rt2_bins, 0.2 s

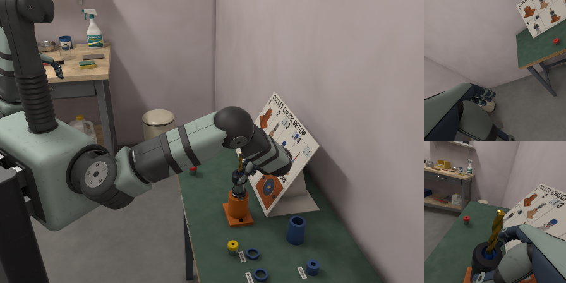R 514 -264 164, -27 50 -82, 87 49 1, 57, tips 12 5 105, 20 74 105, 5 74 105, -9 34 55. L 304 419 372, 0 0 -100, -100 0 0, 81, tips 13 10 103, 18 -89 104, 3 -89 105, -11 -90 102. Base. Camera -332 -832 895, 67 54 -51, 63 -77 1

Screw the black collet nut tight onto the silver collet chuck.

0 128 129 128 129 129 198 75 128 128 128 128 128 128 128 128 128 128 128 128 128 128 128 128 128 128 0 128 128 128 128 128 128 128 128 128 128 128 128 128 128 128
